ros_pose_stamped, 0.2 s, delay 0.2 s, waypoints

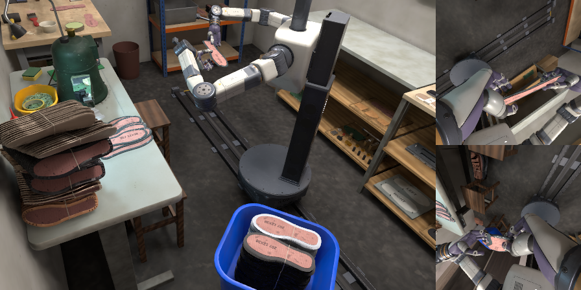R 509 -45 922, -49 87 0, 6 3 -100, 0, tips 14 37 125, 21 50 125, 4 54 125, -13 48 121, -28 49 110. L 455 84 919, -38 -93 -1, -17 6 98, 40, tips 15 -19 124, 21 -74 126, 4 -74 125, -12 -75 121, -28 -76 109. Base. Camera -265 1539 1706, 30 -70 -65, -89 -45 6
right_pose: {position: {x: 0.5088, y: -0.0447, z: 0.9220}, orientation: {x: -0.678, y: -0.203, z: 0.157, w: 0.689}}
right_gripper: {position: 0.0000}
right_thumb: {thumb_x: 0.0144, thumb_y: 0.0374, thumb_z: 0.1246}
right_index: {index_x: 0.0212, index_y: 0.0501, index_z: 0.1255}
right_middle: {middle_x: 0.0038, middle_y: 0.0544, middle_z: 0.1246}
right_ring: {ring_x: -0.0127, ring_y: 0.0478, ring_z: 0.1214}
right_little: {little_x: -0.0277, little_y: 0.0493, little_z: 0.1096}
left_pose: {position: {x: 0.4548, y: 0.0844, z: 0.9190}, orientation: {x: 0.681, y: -0.200, z: -0.073, w: 0.701}}
left_gripper: {position: 0.0401}
left_thumb: {thumb_x: 0.0147, thumb_y: -0.0189, thumb_z: 0.1244}
left_index: {index_x: 0.0211, index_y: -0.0739, index_z: 0.1255}
left_middle: {middle_x: 0.0041, middle_y: -0.0742, middle_z: 0.1254}
left_ring: {ring_x: -0.0124, ring_y: -0.0746, ring_z: 0.1215}
left_little: {little_x: -0.0276, little_y: -0.0765, little_z: 0.1093}
base: {forward: 0.0000, left: 0.0000, turn_left: 0.000}

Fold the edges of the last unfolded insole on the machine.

right_pose: {position: {x: 0.5086, y: -0.0445, z: 0.9220}, orientation: {x: -0.678, y: -0.203, z: 0.157, w: 0.689}}
right_thumb: {thumb_x: 0.0167, thumb_y: 0.0523, thumb_z: 0.1196}
right_index: {index_x: 0.0203, index_y: 0.0447, index_z: 0.1231}
right_middle: {middle_x: 0.0040, middle_y: 0.0517, middle_z: 0.1238}
right_little: {little_x: -0.0276, little_y: 0.0501, little_z: 0.1096}
left_pose: {position: {x: 0.4534, y: 0.1612, z: 0.9189}, orientation: {x: 0.681, y: -0.200, z: -0.073, w: 0.701}}
left_gripper: {position: 0.0398}
left_thumb: {thumb_x: 0.0147, thumb_y: -0.0184, thumb_z: 0.1241}
left_index: {index_x: 0.0211, index_y: -0.0742, index_z: 0.1253}
left_middle: {middle_x: 0.0035, middle_y: -0.0742, middle_z: 0.1251}
left_ring: {ring_x: -0.0122, ring_y: -0.0745, ring_z: 0.1213}
left_little: {little_x: -0.0276, little_y: -0.0766, little_z: 0.1090}
base: {forward: 0.0001, left: -0.0001, turn_left: 0.000}
